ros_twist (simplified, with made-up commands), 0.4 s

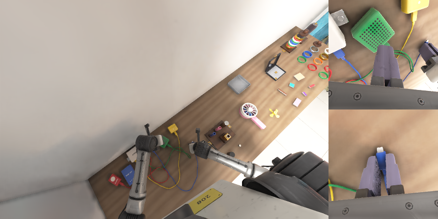R 194 -240 16, 23 -8 -97, -32 -95 0, 12. L 315 -53 110, 0 -40 -92, -30 -88 38, 0. Base. Head -29 69. Camera 209 -27 896, 32 -17 -93, -48 -88 0

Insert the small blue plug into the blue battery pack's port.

right_twist: {linear: {x: -0.005, y: 0.001, z: 0.041}, angular: {x: 0.00, y: 0.00, z: 0.00}}
right_gripper: {position: 0.000}
left_twist: {linear: {x: 0.000, y: 0.000, z: 0.000}, angular: {x: 0.00, y: 0.00, z: 0.00}}
left_gripper: {position: 0.000}
cmd_vel: {linear: {x: 0.000, y: 0.000}, angular: {z: 0.000}}
head: {pan: 0.00, tilt: 0.00}
